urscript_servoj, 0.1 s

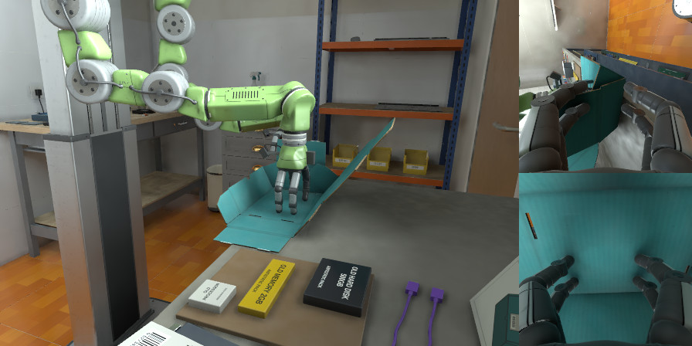R joints -19 8 62 22 37 -113 -34, 556 -31 867, 1 0 -100, 0 100 0, 85, tips 19 -52 147, 18 49 146, -18 50 146, -18 -51 146. L joints 26 -8 39 67 124 -149 -31, 459 153 927, 6 -88 -48, -3 48 -88, 50, tips 19 33 147, 18 -33 147, -18 -32 146, -18 33 147. Torso joints 740. Base. Camera 806 -889 1189, -36 90 -27, 93 37 1
servoj([-0.3356, 0.1469, 1.0865, 0.3885, 0.6457, -1.9678, -0.5868]) # right
rq_move(83) # right
set_thumb([0.019, -0.052, 0.147]) # right
set_index([0.018, 0.049, 0.146]) # right
set_middle([-0.018, 0.050, 0.146]) # right
set_ring([-0.018, -0.051, 0.146]) # right
servoj([0.4474, -0.1355, 0.6876, 1.1770, 2.1595, -2.6031, -0.5422]) # left
rq_move(153) # left
set_thumb([0.019, 0.033, 0.147]) # left
set_index([0.018, -0.033, 0.147]) # left
set_middle([-0.018, -0.032, 0.146]) # left
set_ring([-0.018, 0.033, 0.147]) # left
set_torso([0.740])
set_base([0.000, 0.000, 0.0000])

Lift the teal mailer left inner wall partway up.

servoj([-0.3350, 0.1522, 1.0605, 0.3823, 0.6382, -1.9533, -0.5980]) # right
rq_move(77) # right
set_index([0.018, 0.052, 0.147]) # right
set_middle([-0.018, 0.051, 0.146]) # right
set_ring([-0.018, -0.052, 0.147]) # right
servoj([0.5383, -0.0731, 0.7913, 0.9949, 2.2810, -2.8333, -0.4388]) # left
rq_move(142) # left
set_thumb([0.019, 0.036, 0.147]) # left
set_index([0.018, -0.036, 0.147]) # left
set_middle([-0.018, -0.036, 0.147]) # left
set_ring([-0.018, 0.036, 0.147]) # left
set_base([0.000, 0.000, 0.0002])
